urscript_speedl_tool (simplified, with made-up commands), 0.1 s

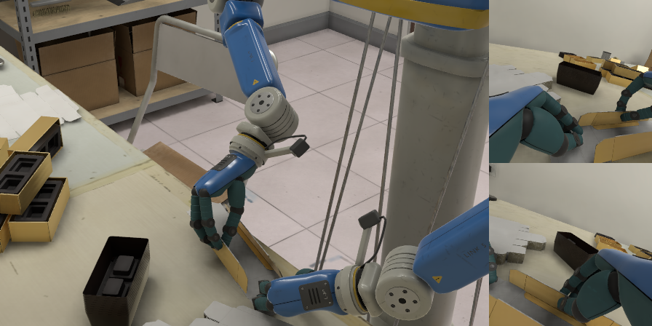R -40 667 915, 1 89 -45, -88 -21 -42, 0, tips 16 39 123, 21 51 124, 5 50 125. L 35 681 817, -36 57 74, 90 0 43, 0, tips 15 -41 124, 22 -51 125, 5 -48 124. Camera 700, 0 50 87, 100 0 0

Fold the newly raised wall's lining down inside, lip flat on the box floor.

right: speedl(in_tool([-0.004, -0.035, 0.001, 0.00, 0.00, 0.00]), a=5)
right: rq_move(255)
right: set_thumb([0.001, -0.010, 0.010])
right: set_index([0.000, 0.000, 0.000])
right: set_middle([0.000, 0.000, 0.000])
left: speedl(in_tool([0.000, 0.000, 0.000, 0.00, 0.00, 0.00]), a=5)
left: rq_move(255)
left: set_thumb([0.000, 0.000, 0.000])
left: set_index([0.000, 0.000, 0.000])
left: set_middle([0.000, 0.000, 0.000])
